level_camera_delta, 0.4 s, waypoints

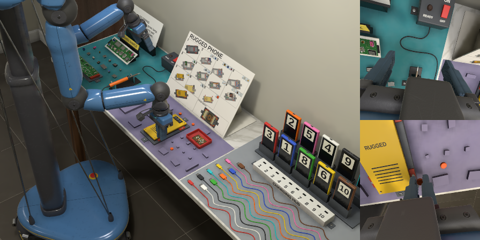R -75 1390 1549, 0 100 0, 60 0 -80, 12. L -166 1268 2048, 32 94 12, 60 -11 -79, 94. Base. Camera 2235, 0 65 76, 100 0 0

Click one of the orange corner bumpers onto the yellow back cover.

R471502511500500500489 L499500500500500500500 B500500500
